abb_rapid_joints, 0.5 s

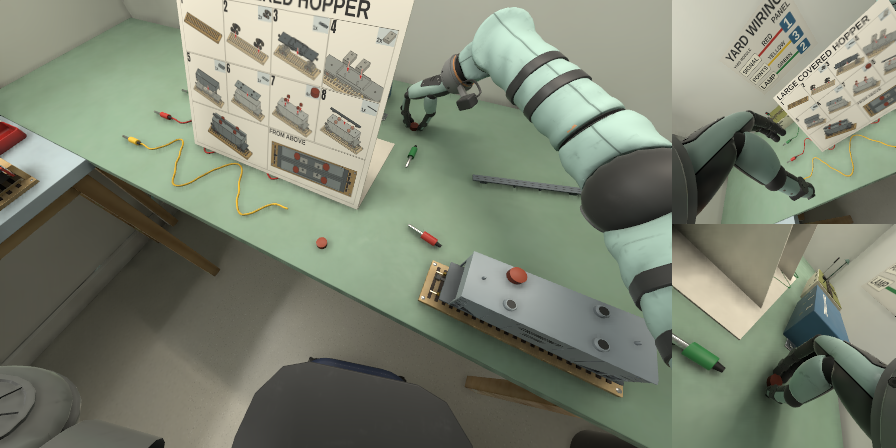R joints 94 27 -50 38 113 -77 -21, 722 -47 812, 0 1 -100, 42 91 1, 13, tips 12 22 105, 18 49 105, 4 48 105. L joints 54 107 11 93 145 -120 56, 454 433 1148, 0 0 -100, -100 10 0, 72, tips 13 3 104, 17 -82 105, 3 -82 105. Torso joints 118. Base. Camera 228 17 1200, 47 14 -87, 18 -98 -6
T_ROB_R: MoveAbsJ [94.1,27.0,-50.3,38.5,113.0,-76.7,-21.0], vmax, fine, tool0;
T_ROB_R: g_MoveTo 13.3;
T_ROB_R: Set_thumb [12.4,22.4,104.7];
T_ROB_R: Set_index [17.6,48.7,105.5];
T_ROB_R: Set_middle [3.6,47.8,105.1];
T_ROB_L: MoveAbsJ [53.8,107.4,11.2,93.0,144.9,-120.2,55.7], vmax, fine, tool0;
T_ROB_L: g_MoveTo 72.2;
T_ROB_L: Set_thumb [12.7,3.1,104.3];
T_ROB_L: Set_index [17.4,-81.7,105.3];
T_ROB_L: Set_middle [2.9,-81.7,105.2];
Set_torso [117.8];
Set_base [0.0,0.0,0.0];

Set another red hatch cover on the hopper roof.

T_ROB_R: MoveAbsJ [95.2,30.1,-52.9,43.4,115.4,-77.0,-17.4], vmax, fine, tool0;
T_ROB_R: g_MoveTo 0.1;
T_ROB_R: Set_thumb [13.4,33.4,102.7];
T_ROB_R: Set_index [17.5,41.9,103.6];
T_ROB_R: Set_middle [3.3,45.7,104.4];
T_ROB_L: MoveAbsJ [53.7,107.3,11.6,93.1,145.1,-120.6,56.0], vmax, fine, tool0;
T_ROB_L: g_MoveTo 72.6;
T_ROB_L: Set_thumb [13.1,4.0,104.4];
T_ROB_L: Set_index [17.3,-82.0,105.2];
T_ROB_L: Set_middle [3.0,-82.2,105.1];
Set_base [0.2,0.1,0.0];
